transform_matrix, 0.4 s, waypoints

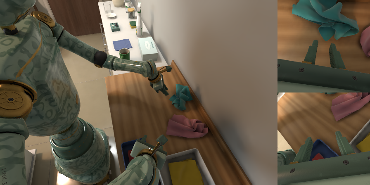R 468 -313 162, 35 66 -67, 82 -56 -13, 55. L 637 4 69, 53 -10 -84, -19 -98 0, 28. Base. Camera 371 -551 767, 12 63 -77, 98 -20 -1
right matrix: 0.462 0.815 0.348 0.468 0.497 -0.564 0.659 -0.313 0.734 -0.132 -0.666 0.162; gripper: 0.055
left matrix: 0.826 -0.195 0.529 0.637 -0.165 -0.981 -0.103 0.004 0.539 -0.002 -0.842 0.069; gripper: 0.028
base: 0.000 0.000 0.000

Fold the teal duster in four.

right matrix: 0.207 0.936 0.285 0.439 0.398 -0.347 0.849 -0.269 0.894 -0.062 -0.445 0.165; gripper: 0.050
left matrix: 0.841 -0.098 0.531 0.675 -0.085 -0.995 -0.049 -0.011 0.534 -0.004 -0.846 0.033; gripper: 0.027
